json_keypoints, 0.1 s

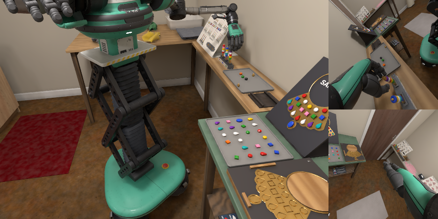R 342 -377 1263, 0 0 -100, 100 0 0, 30, tips 55 104 74, 27 143 97, 5 153 102, -18 145 97, -40 123 85. L 152 656 917, 0 1 -100, -78 63 0, 25, tips 15 -27 124, 21 -67 125, 4 -67 125, -13 -67 121, -27 -69 109. Base. Camera 799 -507 1334, -62 57 -55, 70 72 -4
{"right": {"points": [342.5, -377.3, 1383.1, 317.5, -377.0, 1263.2, 367.0, -376.9, 1263.1], "thumb": [55.2, 103.7, 74.4], "index": [26.6, 143.1, 97.2], "middle": [4.5, 153.3, 102.2], "ring": [-17.6, 144.7, 97.3], "little": [-39.8, 122.6, 85.4]}, "left": {"points": [151.0, 655.3, 1037.3, 133.9, 670.1, 917.3, 169.2, 641.8, 917.3], "thumb": [14.9, -26.7, 124.2], "index": [21.3, -67.0, 125.3], "middle": [3.6, -67.0, 124.8], "ring": [-12.8, -67.0, 121.5], "little": [-27.3, -69.5, 109.2]}, "base": [0.0, 0.0, 0.000]}

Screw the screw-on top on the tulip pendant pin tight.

{"right": {"points": [342.0, -377.8, 1383.1, 317.1, -377.4, 1263.2, 366.4, -377.3, 1263.1], "index": [26.7, 143.2, 97.1], "middle": [4.5, 153.4, 101.3], "ring": [-17.8, 144.4, 97.8], "little": [-39.9, 122.6, 85.3]}, "left": {"points": [150.9, 652.7, 1037.3, 130.1, 661.4, 917.3, 171.6, 643.9, 917.3], "thumb": [15.0, -26.4, 123.9], "index": [21.5, -67.7, 125.2], "middle": [3.6, -67.5, 124.7], "ring": [-12.8, -67.8, 122.0], "little": [-27.1, -69.3, 109.2]}}
